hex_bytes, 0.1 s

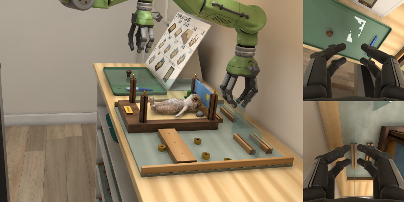R 297 377 1084, 0 100 0, -97 0 -24, 15, tips 18 -15 147, 18 16 146, -18 15 147, -18 -15 146. L -27 301 1435, -5 100 -4, 56 0 -83, 32, tips 19 24 147, 18 -24 146, -18 -24 147, -18 24 147. Base. Camera 455, 2 34 94, 100 -7 0

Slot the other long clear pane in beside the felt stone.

7FB7FE801800800800E0680080080080080080080080080080080080083B6FB7F87E57ED769BFC800800800800800800800800800800800800800800800
